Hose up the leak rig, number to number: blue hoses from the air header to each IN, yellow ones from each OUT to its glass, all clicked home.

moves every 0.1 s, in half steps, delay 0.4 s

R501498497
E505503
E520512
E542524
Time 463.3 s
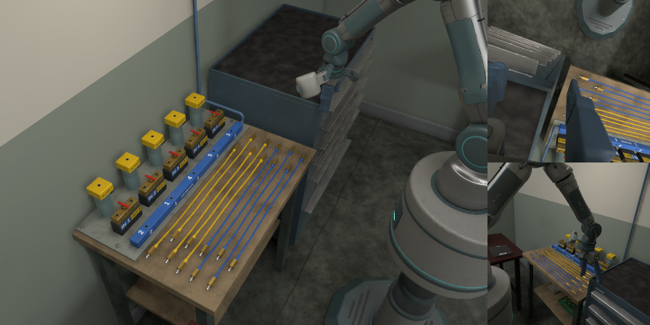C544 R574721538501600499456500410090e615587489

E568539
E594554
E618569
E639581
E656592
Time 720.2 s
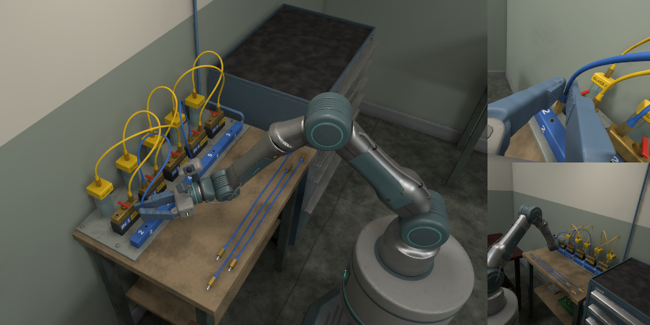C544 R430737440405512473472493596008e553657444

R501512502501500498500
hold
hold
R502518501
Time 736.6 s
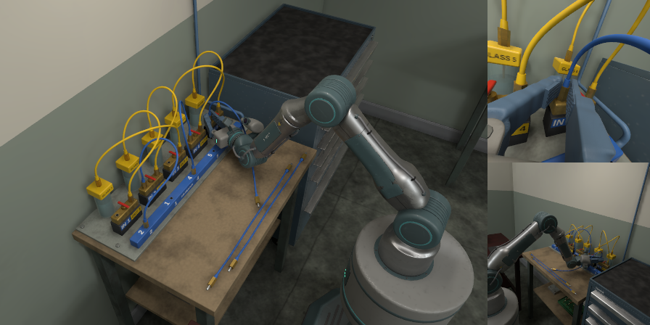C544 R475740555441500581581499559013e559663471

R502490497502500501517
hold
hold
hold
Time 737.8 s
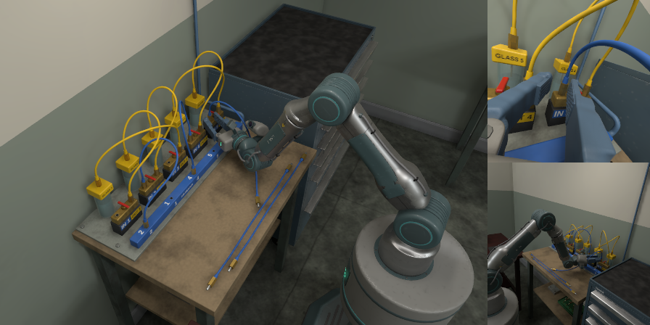C544 R480738547442499581581498558030e561658468

R574458389481536475500
R569456387471536480500
R565454388462534486500
R558456387452530493500
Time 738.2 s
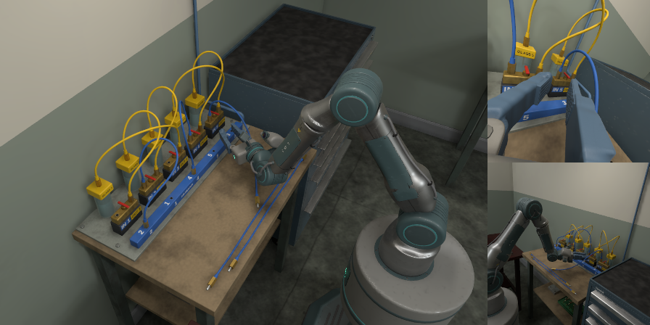C544 R497732525455509589588488546030e570644450

R551462383442524496500
R542474376432518497500
R529494366426510495500
R510522360422504492500
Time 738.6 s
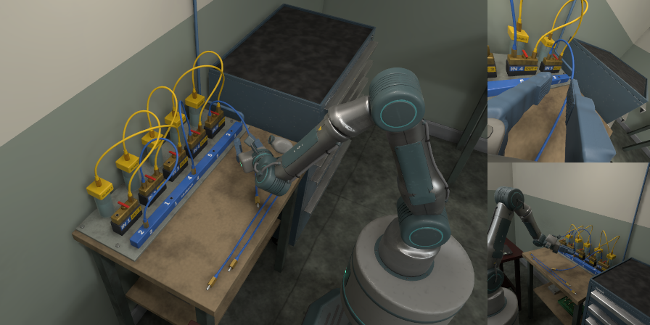C544 R511723502480530593595481526030e586633433

R492550361423500487500
R476572371427500485500
R470578388436500484500
R473566417450498487500
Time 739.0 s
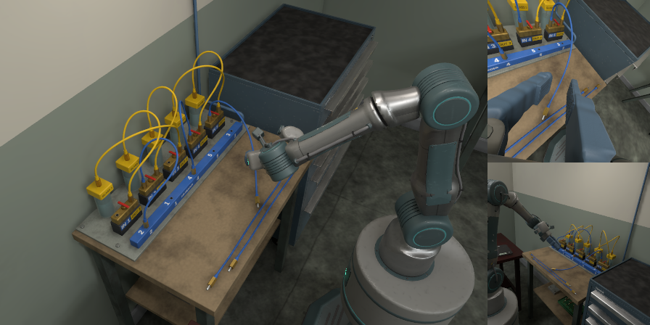C544 R520718477493568573597488520030e606627429

R482544443467498492500
R493524468482500496500
R497510484490500499500
R498500496496500502500
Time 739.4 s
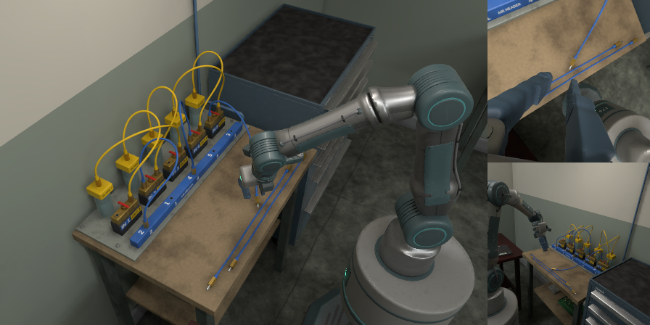C544 R516732451502595532596489525030e600628429

R500498500
hold
hold
hold
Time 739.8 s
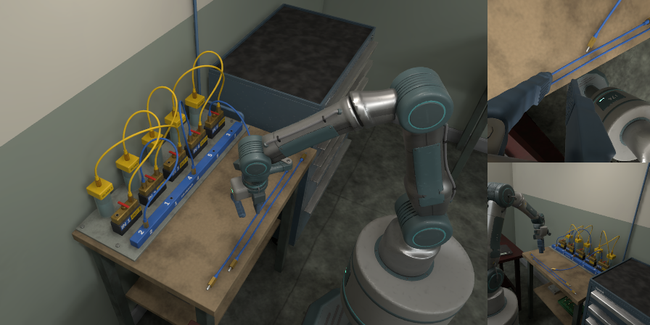C544 R513738443506598517595489528030e593630429

hold
hold
R504498504
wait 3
R512516535500508496500
R521536573501518492500
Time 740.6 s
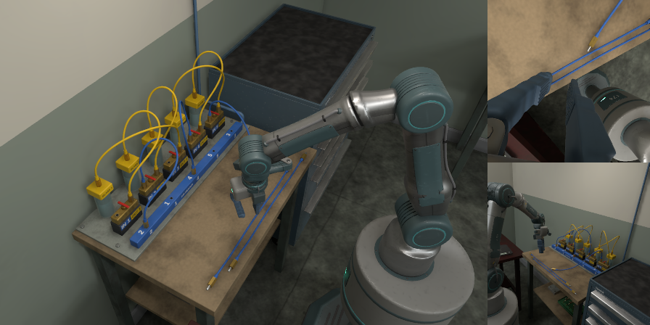C544 R513738443505598517596490528030e594630429

R529552600503526488500
R529552602503528486500
R526542586503522488500
R519530564503516492500
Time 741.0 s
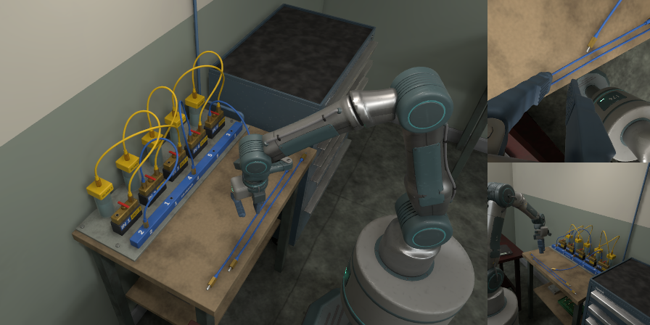C544 R514739445507598517596489526030e593630430

R513516537
R508508517502504500500
R505502505502502500500
hold
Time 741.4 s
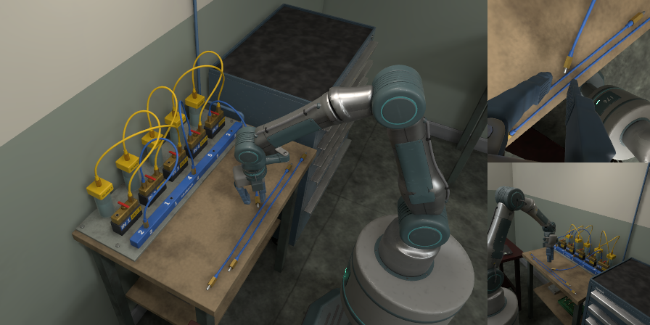C544 R519750465519597515598480509030e584634438

hold
hold
hold
R498512522493500507491
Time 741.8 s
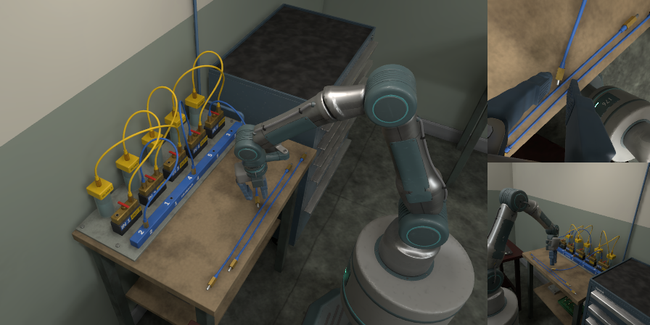C544 R521753470521597515598478504030e582635440

R494528545485500514500
R494542556483500517500
R496544547486498514500
R500542527491498509500
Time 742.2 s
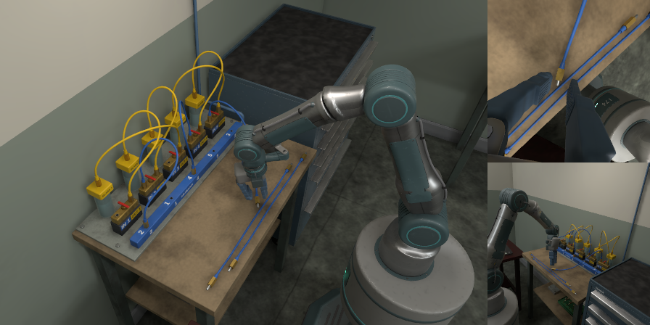C544 R521753470521597515598478504030e582635440

R503536511
R504520501
hold
hold
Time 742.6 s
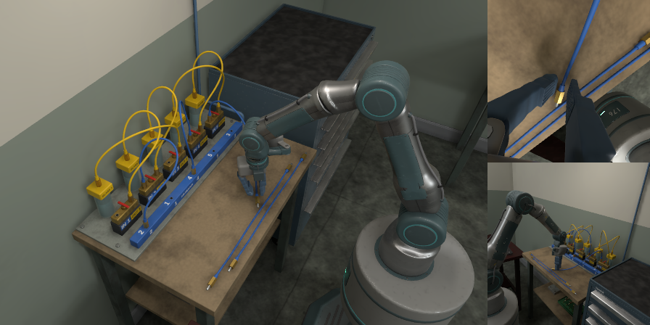C544 R519762480511599504599489507021e580637447

R503504500502502501479
hold
R503504500500500500500
hold
hold
